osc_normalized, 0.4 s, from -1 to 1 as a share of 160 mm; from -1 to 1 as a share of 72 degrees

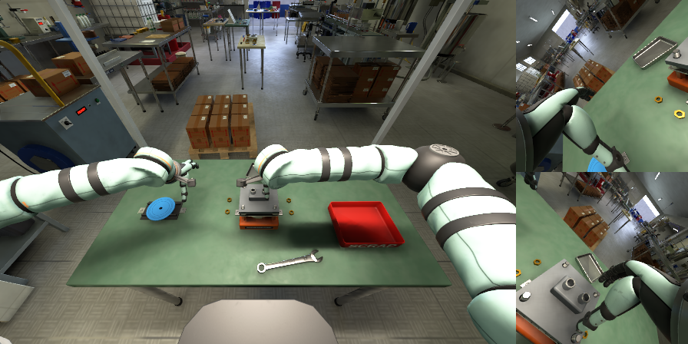R 465 -26 175, 1 0 -100, 100 -1 1, 67, tips 13 -6 104, 18 72 106, 4 73 105. L 483 224 152, 0 0 -100, -100 1 0, 81, tips 13 31 89, 18 -110 90, 3 -110 91. Base. Head 0 42. Camera 118 1 599, 69 0 -73, 0 -100 0

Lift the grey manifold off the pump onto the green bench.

[-0.012, 0.145, -0.132, 0.000, 0.000, 0.000, -0.26, 0.000, 0.037, -0.002, 0.000, 0.003, 0.000, 0.000, -0.003, 0.000, 0.000, 0.002, 0.000, 0.000, 0.000, 0.000, -0.99, 0.000, 0.000, 0.000, 0.000, 0.000, 0.000, 0.000, 0.000, 0.000, 0.000, 0.000, 0.000, 0.000, 0.000]
